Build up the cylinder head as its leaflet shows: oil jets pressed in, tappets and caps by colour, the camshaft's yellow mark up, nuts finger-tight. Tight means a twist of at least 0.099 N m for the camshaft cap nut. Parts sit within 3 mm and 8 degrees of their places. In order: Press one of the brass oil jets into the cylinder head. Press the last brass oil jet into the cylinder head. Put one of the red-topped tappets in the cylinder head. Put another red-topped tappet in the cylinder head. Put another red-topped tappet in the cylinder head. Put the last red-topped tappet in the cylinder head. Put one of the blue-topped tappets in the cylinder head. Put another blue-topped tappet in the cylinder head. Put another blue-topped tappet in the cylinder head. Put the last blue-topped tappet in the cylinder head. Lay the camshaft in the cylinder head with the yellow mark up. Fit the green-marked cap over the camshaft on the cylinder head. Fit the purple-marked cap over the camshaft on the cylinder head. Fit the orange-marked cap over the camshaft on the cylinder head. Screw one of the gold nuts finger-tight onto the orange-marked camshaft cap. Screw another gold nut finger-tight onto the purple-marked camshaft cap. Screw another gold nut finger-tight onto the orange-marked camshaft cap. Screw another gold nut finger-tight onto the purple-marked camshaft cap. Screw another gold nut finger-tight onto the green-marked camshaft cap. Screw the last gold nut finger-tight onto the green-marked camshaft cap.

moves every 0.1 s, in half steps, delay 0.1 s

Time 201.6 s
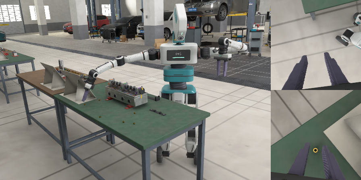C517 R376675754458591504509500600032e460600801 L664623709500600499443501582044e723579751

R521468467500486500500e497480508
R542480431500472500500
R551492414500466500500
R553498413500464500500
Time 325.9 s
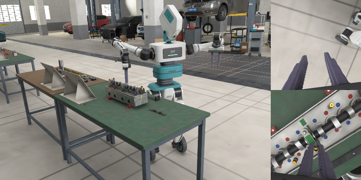C517 R474644771499600500527500596012e453561842 L680623795500600500410500543044e709579860

R504500501500566498500e507486497
R504500501500524498500
hold
hold
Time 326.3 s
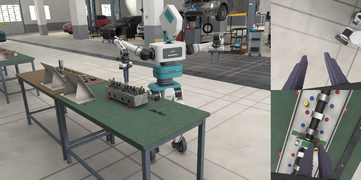C517 R474644771499600500563500578012e454559841 L680623795500600500410500543044e709579860

R504500501500498500510
R504500501500498500509
hold
hold
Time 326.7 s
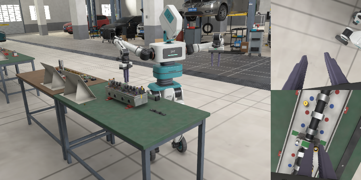C517 R474644771499600500563500578022e454558841 L680623795500600500410500543044e709579860

R500500500500492498500
R500500500500452498500
R500500500500408500500
R500500500500388502500e488532502
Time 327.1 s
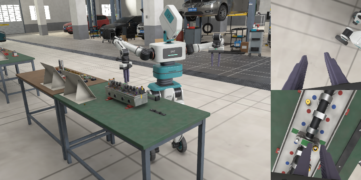C517 R474644771500600500542500591021e453561842 L680623795500600500410500543044e709579860

R500500500500384500500
R500500500500384500500
R498498500500386500500e490530503
R500498502500386500500
